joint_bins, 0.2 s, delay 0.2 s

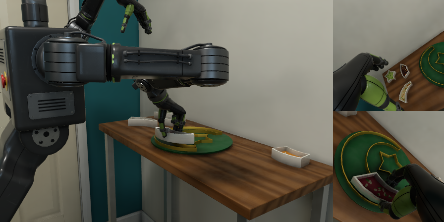R joints 88 26 -102 119 45 -81 96, 437 -26 63, -1 1 -100, 100 8 -1, 33, tips 15 22 124, 23 70 126, 7 70 125, -10 42 56, -22 42 51. L joints 109 44 -54 104 82 -115 54, 433 212 426, 0 0 -100, -100 0 0, 96, tips 15 12 123, 21 -106 124, 4 -106 125, -13 -107 122, -28 -104 102. Torso joints 432. Base. Camera -138 -883 360, 53 82 -21, 84 -55 0

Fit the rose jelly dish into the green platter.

126 130 129 127 127 132 128 49 128 128 128 128 128 128 128 128 128 128 128 128 128 128 128 128 128 128 128 128 128 128 255 128 128 128 128 128 128 128 128 128 128 128 128 128 128 128 128 128 128 128
